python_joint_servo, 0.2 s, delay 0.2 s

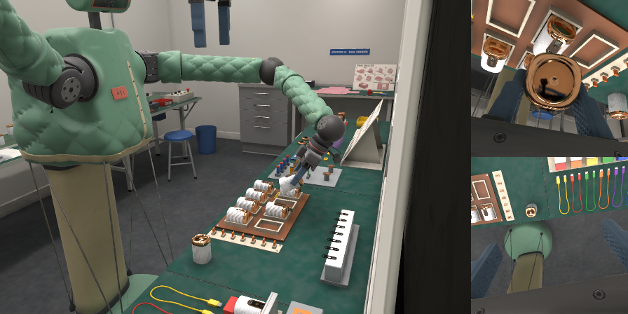R joints -19 131 31 105 129 -85 32, 676 -401 616, 0 0 -100, 0 -100 0, 110. L joints 87 25 -104 82 -61 87 -116, 764 32 156, -53 -11 -84, 20 -98 0, 48. Torso joints 738. Camera 958 -1064 624, -33 89 -33, 94 34 -3
right.servo_j([-0.328, 2.294, 0.536, 1.836, 2.247, -1.482, 0.551])
right.gripper.move(0.110)
left.servo_j([1.522, 0.444, -1.817, 1.440, -1.059, 1.525, -2.024])
left.gripper.move(0.048)
torso.move(0.738)

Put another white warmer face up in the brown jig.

right.servo_j([-0.330, 2.293, 0.535, 1.838, 2.245, -1.479, 0.552])
left.servo_j([1.433, 0.421, -1.827, 1.317, -0.962, 1.743, -2.238])
left.gripper.move(0.035)
torso.move(0.739)
